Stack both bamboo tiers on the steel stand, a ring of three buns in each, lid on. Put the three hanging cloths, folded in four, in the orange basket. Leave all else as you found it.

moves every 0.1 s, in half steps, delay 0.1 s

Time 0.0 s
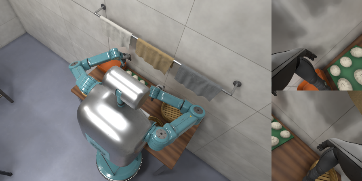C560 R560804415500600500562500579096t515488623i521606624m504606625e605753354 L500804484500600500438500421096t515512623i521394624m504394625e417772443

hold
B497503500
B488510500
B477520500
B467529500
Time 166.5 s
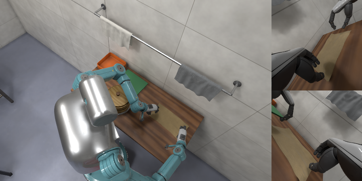C560 R603830353519587545534451580030t515524625i521569625m504569625e539788261 L555830390516599506408517465030t515476624i521431625m504431625e486770439

R481486515492516504500t500499500i500501500m500501500 L513490521498520504500
R473482520492518506500 L518488525498526504500
R471484522491522509500 L520488529500528504500t500501500i500499500m500499500
R473484522489526509500 L522488529500532506500
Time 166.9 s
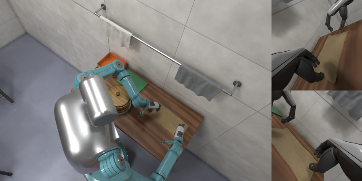C560 R598827357520590537546457578031t515524625i521570625m504570625e537790261 L558827395514599504403514482031t515476624i521430625m504430625e484764445

R471486522489528509500i500501500m500501500 L522488527498534506500i500499500
R471486524488528507500 L520490527498534506500e497456522
R470488526488528507500t500499500 L518492525498532506500t500501500i500499500m500499500e501456516
R470492526489528509500 L517492523498532506500e505458512
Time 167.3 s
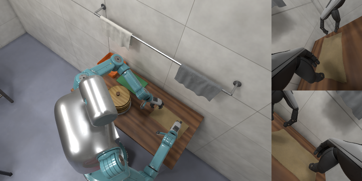C560 R592824361521594526564467570033t515523625i521571625m504571625e529798271 L563825400510600500401510506032t515477624i521429625m504429625e483756450

R468494526489528509500 L517496521500532506500e508460506
R466498528489528509500e479514557 L515500517500532504500e514460501
R466500530491530509500e489506553 L515500513500532504500e520458495
R466502530495530510500e495502548 L513502513500532504500
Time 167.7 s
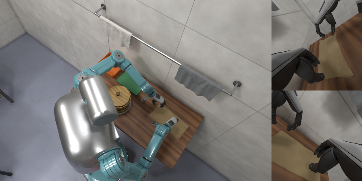C560 R585824367519597514579477556033t515523625i521571625m504571625e524802283 L566825404506600498405506529033t515477624i521429625m504429625e486747450

R466502532495530510500t500499500i500501500m500501500e497498548 L515502511502532504500t501501500m500499500
R464504532495532510500e499494550 L515504511502530504500
R462506532495532510500e501492552 L519504509502530504500
R462508532495532510500e501490552 L516506507502532504500
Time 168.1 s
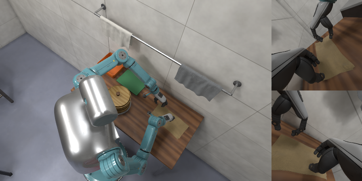C560 R576825374513599506593486534035t515522625i521572625m504572625e524801294 L570826407503600499415503552035t515478624i521429625m504428625e492741446

R462508532497532510500e497488556 L512510503502532504500i500499500
R462508534497532510500e490488559 L512512501502532502500
R460514533497530510500e490484559 L512514499502532502500
R462518534497530510500e493482555 L510518499500530502500
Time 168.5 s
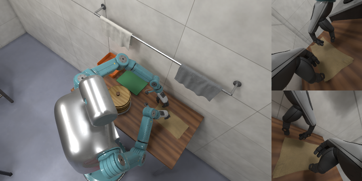C560 R567827381506600501599494512035t515522625i521572625m504572625e522798306 L572828407500600500429500570035t515478624i521428625m504428625e493751443

R464526534497528510500e497480550 L508522500500528502500
R468536532498524508500e501478544 L506532500502524500500
R472538528500522506500e504478536 L506534498502520498500
R479532521500516504500e506480528 L504530496500516500500
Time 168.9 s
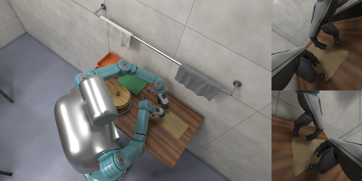C560 R561834387501600500600499496035t515522625i521572625m504572625e522793316 L573834407500600500440500580035t515478624i521428625m504428625e496758436

R487524515500510504500e505486520 L502520498500510500500
R494512508e505494510 L502510500
L500504500500502500500
R500500500500500500500 L500500500
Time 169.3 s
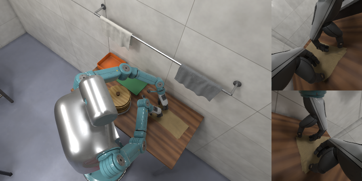C560 R559837389500600500600500491035t515522625i521572625m504572625e523792318 L574837407500600500444500583035t515478624i521428625m504428625e498761433

hold
R500500500
R500502502 L500502500
R502504506e506492504 L500504500
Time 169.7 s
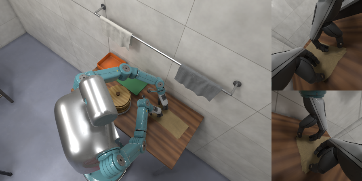C560 R559837389500600500600500491035t515522625i521572625m504572625e523792318 L574837407500600500445500583035t515478624i521428625m504428625e498761432

R502506508e510488505 L502508498
R504510508e510490505 L502510498
R502512506e508494504 L500512500
R500512502e506494502 L500512500
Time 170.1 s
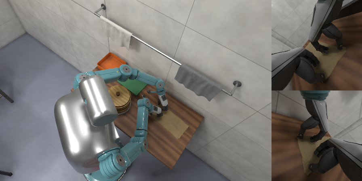C560 R560839390500600500600500491035t515522625i521572625m504572625e525790320 L574839406500600500445500583035t515478624i521428625m504428625e498762431

R500508502e508494500 L500510500
R500506500e508496500 L500506500
R500506500e506498498 L500504500
hold
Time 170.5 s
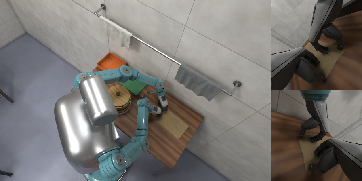C560 R560840390500600500600500491035t515522625i521572625m504572625e526789320 L574840406500600500445500583035t515478624i521428625m504428625e499763430

hold
hold
L500502500
R500502500 L500504500
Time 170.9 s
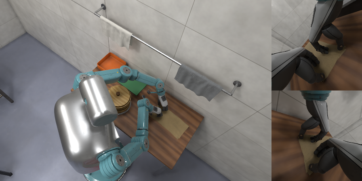C560 R560840390500600500600500491035t515522625i521572625m504572625e526789320 L574840406500600500445500583035t515478624i521428625m504428625e499763430

R500504500 L500506500
R500504500 L500506500
R500504500 L500508500
L500508500
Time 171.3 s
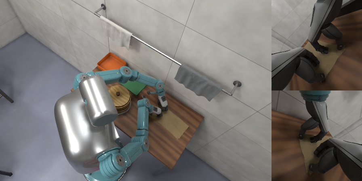C560 R560841390500600500600500491035t515522625i521572625m504572625e526789320 L574841406500600500444500583035t516478624i521428625m504428625e499764429

R500502500 Lt499501500
R500504500
R500506500t500499500
hold
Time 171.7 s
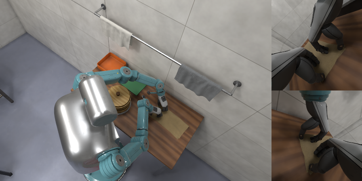C560 R560841390500600500600500491035t515522625i521572625m504572625e526789320 L574842406500600500444500583035t516478624i521428625m504428625e499764428

L500506502t499501501m501499501
hold
Rt501498500
hold
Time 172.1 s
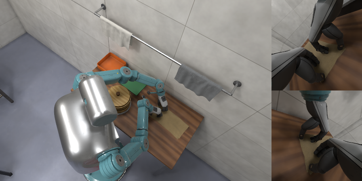C560 R560841390500600500600500491035t515522624i521572625m504572625e526789320 L574841406500600500444500583035t516478625i521428625m505428626e499764428

Lm500499500
Rt501500500i499498500m500499500 Lt499500500i500501500m500501500
R500506500t501505499i499496499 Lt500496499i500502499
Rt501513497i499492498m500496499 Lt500491498i500505499m500503499
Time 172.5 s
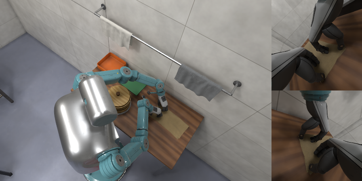C560 R560841390500600500600500491034t515522624i521571625m504571625e526789320 L574841406500600500444500583034t516477624i521429625m505428625e499764428

Rt502519495i500488497m500494498 Lt500486497i500508499m500505499
R502506500t501516496 L500504500t501487497i500507499
R500506500t501511498i500493499m500495499 Lt501486496i500509498m500506499
Rt499487504i500508503m500501502 L498504502t501492498
